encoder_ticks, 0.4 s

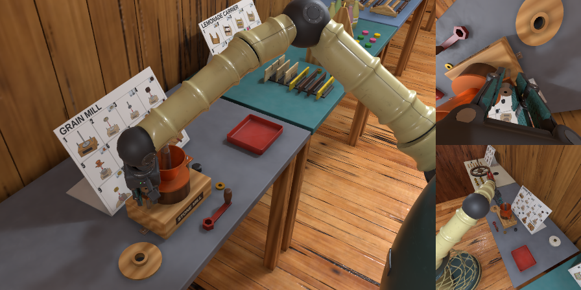R joints 127 11 50 89 -67 -74 -59, 809 -3 148, 16 -27 -95, 86 51 1, 25. Torso joints 557. Base. Camera 397 615 903, 25 -73 -63, -94 -33 0
3490,2176,2621,3063,1289,1207,1379,25,557,0,0,2048

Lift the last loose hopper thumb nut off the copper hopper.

3490,2247,2659,3140,1210,1271,1102,0,558,0,0,2049
